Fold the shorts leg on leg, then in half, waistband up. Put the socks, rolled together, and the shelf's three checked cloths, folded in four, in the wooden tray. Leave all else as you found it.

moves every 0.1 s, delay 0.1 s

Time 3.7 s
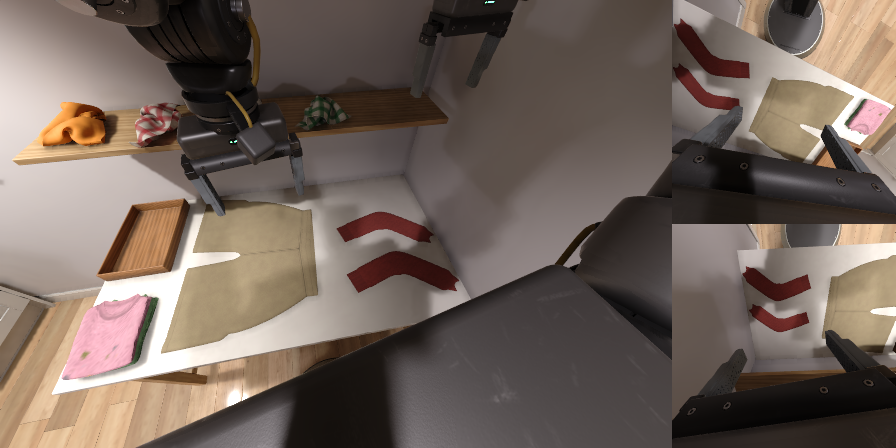C552 R552544361500600500406500465110e592478313 L474564312500600500406500465110e430471265 E479553

hold
E510497
E534490
E568480
E599471
E619465
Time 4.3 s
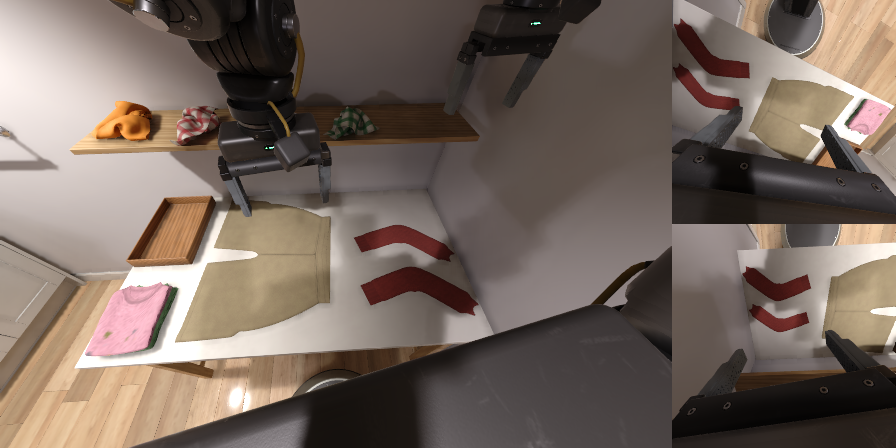C549 R580545345500600500401500488110e608479289 L493565315500600500401500487110e439472280 E492549

E620465
E603470
E572479
hold
hold
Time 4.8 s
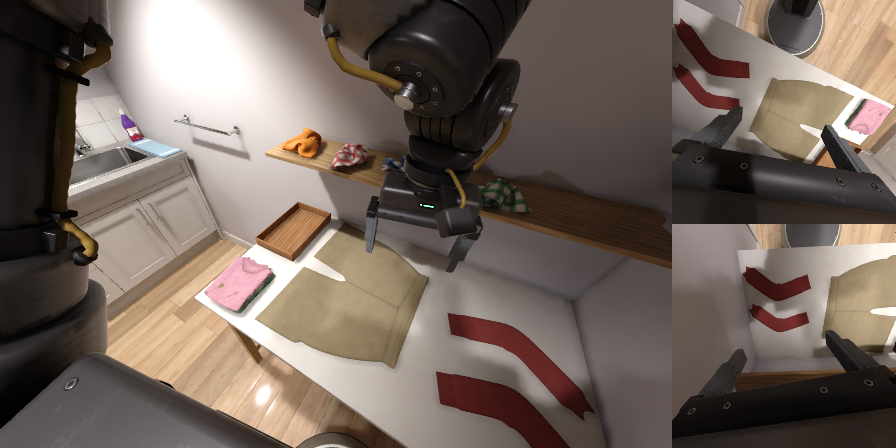C540 R624548293500600500407500537110e623482230 L534568308500600500407500536110e470475303 E521540

hold
hold
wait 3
B500500503
B500500509
B500500519
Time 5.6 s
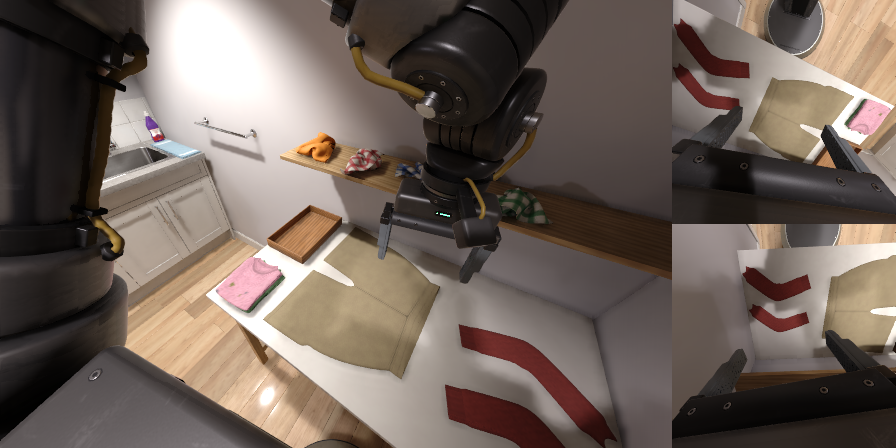C540 R626548290500600500408500538110e623482228 L535568307500600500407500538110e471475303 E522540

B500500529
R498500502 L498500501 B500500538
B500500546
L498500501 B500500553
B500500561
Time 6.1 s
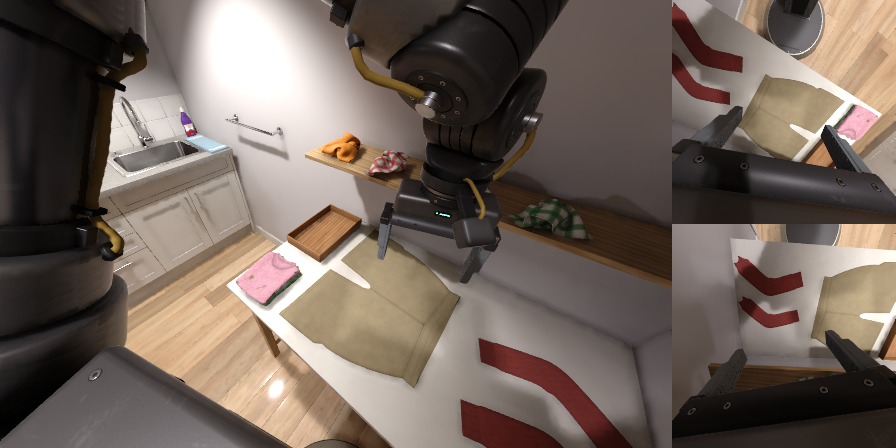C540 R625548291499600500408499538110e623482230 L535568307500600500407500538110e469475302 E522540

R499499500 B500500566
B500500571
R498500501 B500500576
B500500580
L498500501 B500500580
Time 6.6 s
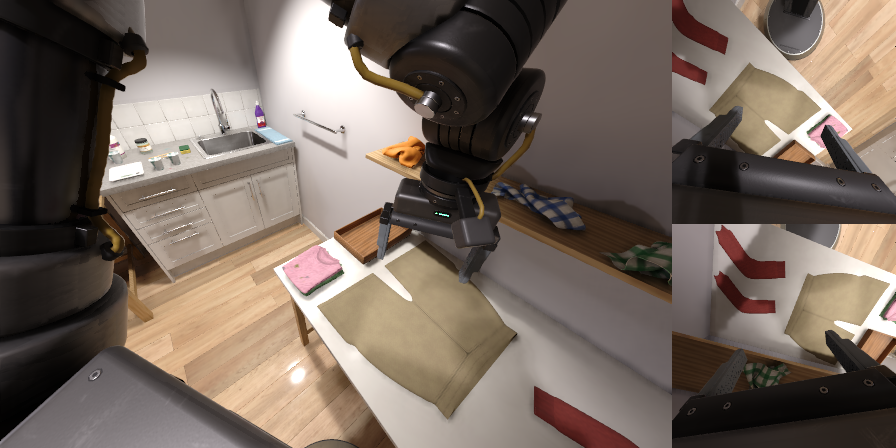C540 R625548291499600500408499538110e623482228 L535568307500600500407500538110e471475303 E522540

B500500582
B500500583
B500500579
B500500576
B500500574
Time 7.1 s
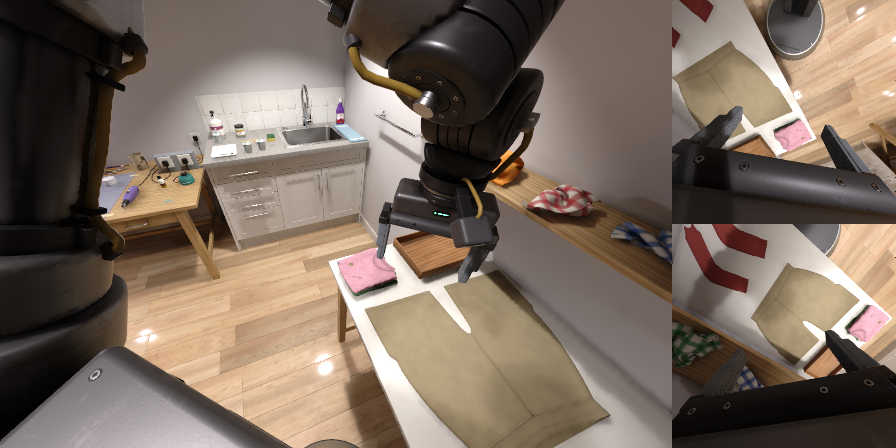C540 R625548291500600500408500538110e623482231 L535568308500600500407500538110e469475302 E522540

B500500569
B500500564
R500499499 B500500556
B500500549
L501499499 B500500540
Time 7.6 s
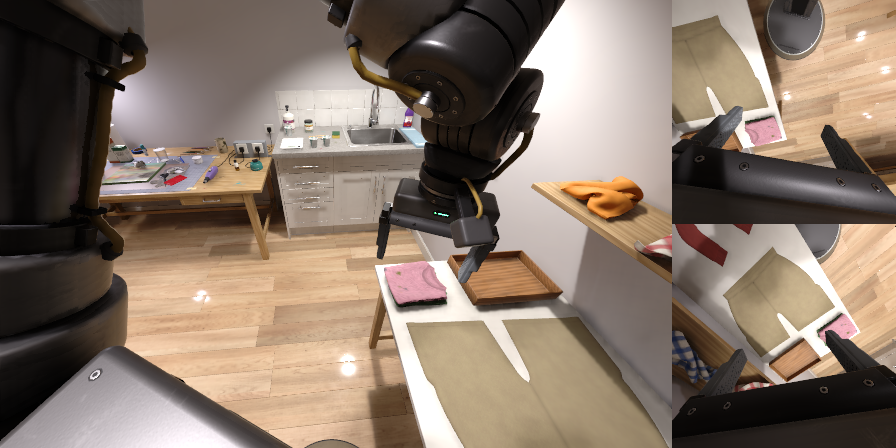C540 R625548291500600500408500538110e623482228 L535568308500600500407500538110e471475303 E522540

R501500498 B500500532
L501500498 B500500524
B500500514
R501500499 L501500499 B502500505
B512500500
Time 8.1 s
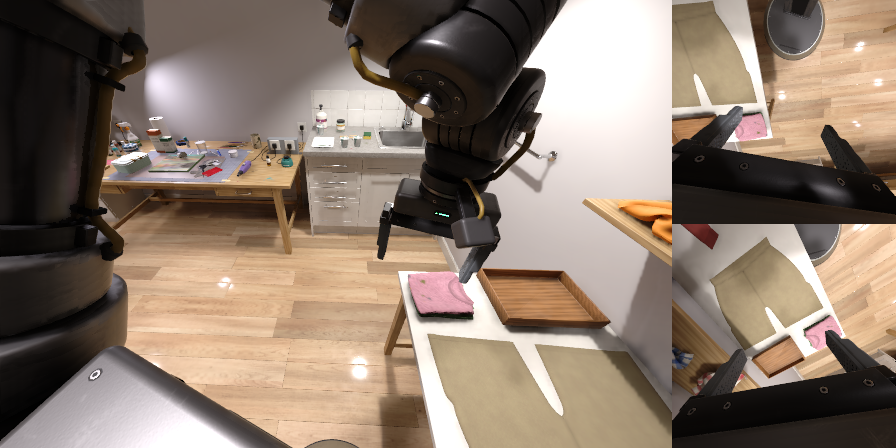C540 R625548291500600500408500538110e623482228 L535568307500600500407500538110e472475303 E522540

B528500499
B542500499
B548500499
B546500500
B536500500
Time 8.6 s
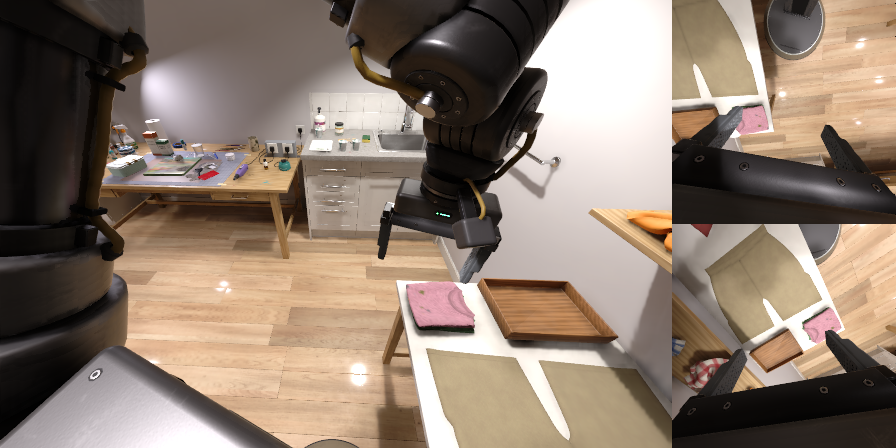C540 R625548290499600500408499538110e624482229 L535568307500600500407500538110e472475305 E522540

B521500500
B506500497
R494495484 B500500491
B500500483
B501500474
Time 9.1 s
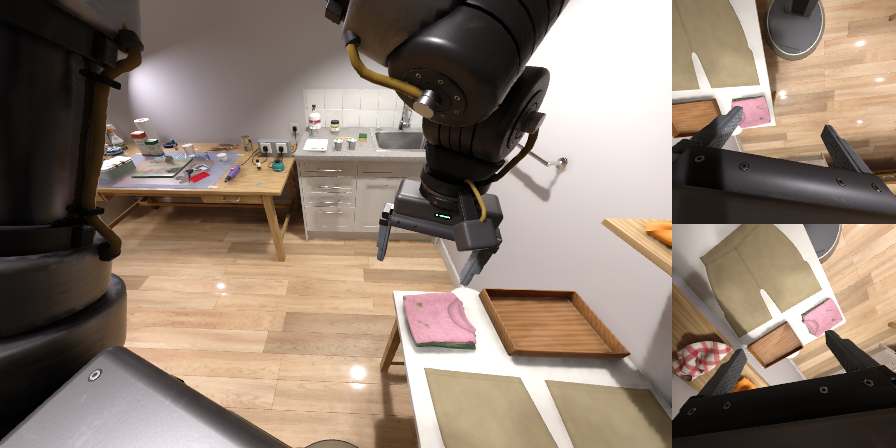C540 R625548289500600500408500538110e623482225 L535568306500600500407500538110e472475302 E522540

B503500466
B504500458
R504503507 L504503507 B505500451
R501499496 B505500445
L499497491 B505500438
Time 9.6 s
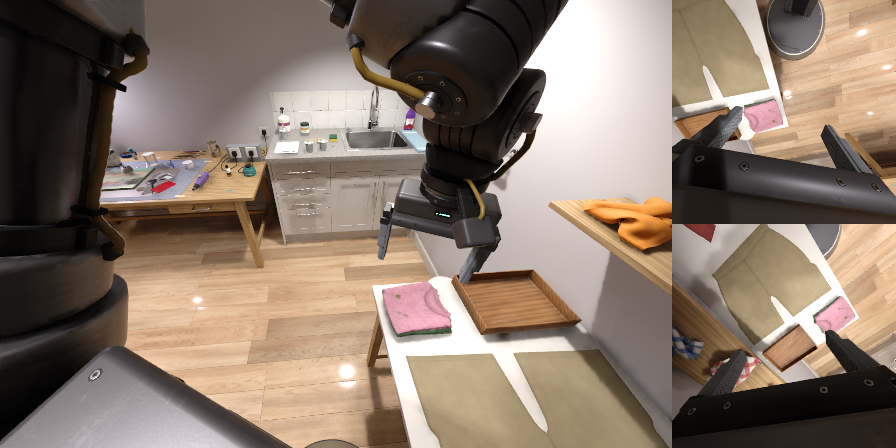C540 R626548290499600499408500538110e623482222 L535569307500600499407500538110e473475302 E522540

L499497493 B505500432
B506500427
L501501504 B507500425
B507499421
B507499420
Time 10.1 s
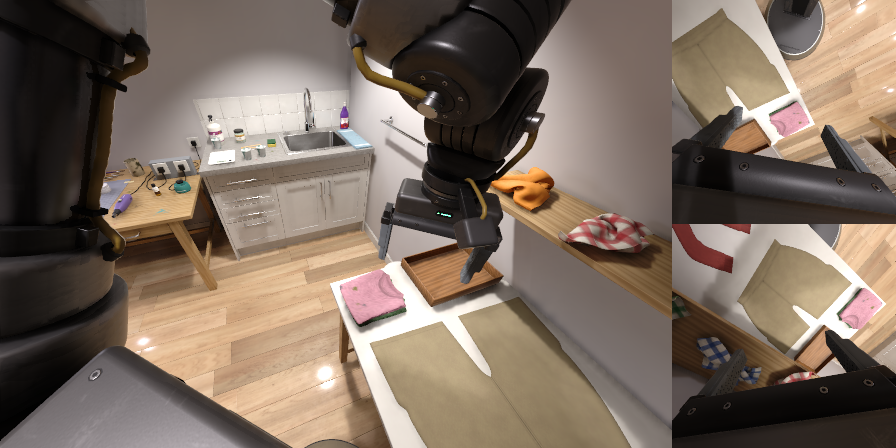C540 R626548290500600500408499538110e623482227 L536568307500600500407500538110e472475303 E522540

B507499418
R500499495 B507499416
L500499497 B507499417
B507499419
B507499422
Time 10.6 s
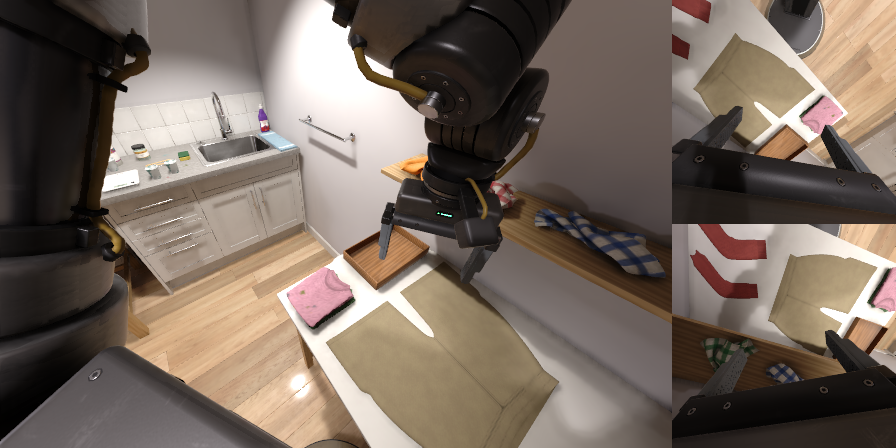C540 R626548290499600500408499538110e623482224 L536568307500600500407500538110e474475305 E522540

B507499424
B506499427
B505499433
B505499438
R499499500 B505500445
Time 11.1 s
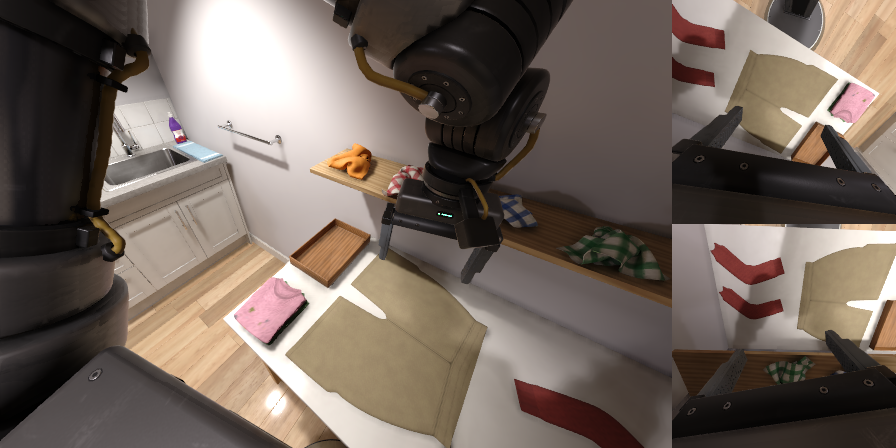C540 R626548290499600500408499538110e623482225 L536568307500600500407500538110e474475304 E522540

L498500501 B504500451
B503500458
R498500501 L498500501 B503500466
B502500474
B501500483
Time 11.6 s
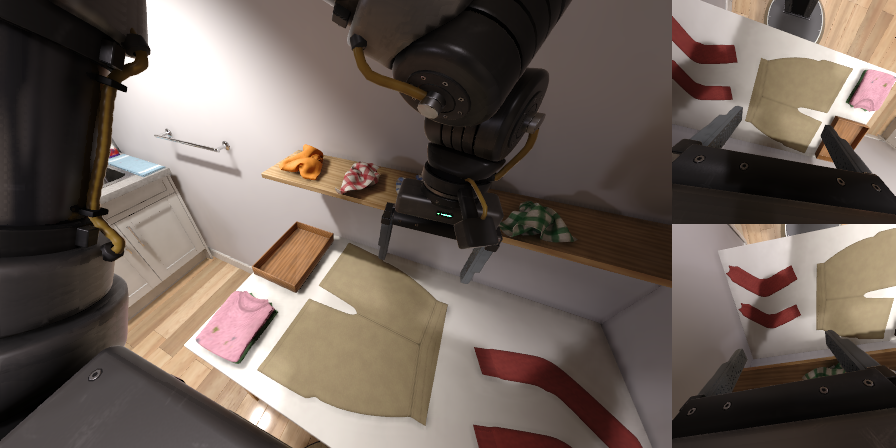C540 R626548290499600500408499538110e623482226 L535568307500600500407500538110e472475303 E522540

R499499501 L498500500 B501500491
R498499501 L498500501
hold
hold
hold
